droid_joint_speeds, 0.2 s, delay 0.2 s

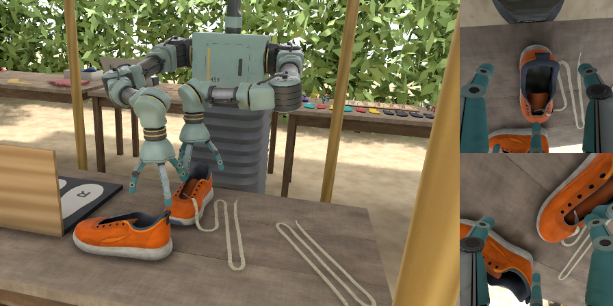R joints 76 14 -81 66 113 -105 -12, 588 -62 100, -3 8 -100, -10 99 8, 142, tips 0 -81 146, 78 43 143, -71 40 147. L joints 80 9 -96 106 111 -110 70, 406 -19 103, 5 7 -100, -44 89 4, 142, tips 0 82 147, 71 -41 147, -74 -43 145. Torso joints 398. Base. Camera 1478 313 535, -93 -19 -32, -22 97 5

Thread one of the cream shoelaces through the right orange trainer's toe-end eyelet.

[-0.06, -0.06, -0.04, -0.08, -0.12, 0.05, -0.02, 0.00, 0.000, 0.000, 0.000, -0.016, -0.005, 0.008, 0.000, 0.000, 0.000, -0.14, 0.04, 0.03, -0.03, -0.15, 0.04, -0.07, 0.00, 0.000, 0.000, 0.000, 0.000, 0.000, 0.000, 0.004, 0.002, 0.006, 0.000, 0.000, 0.000, 0.00]
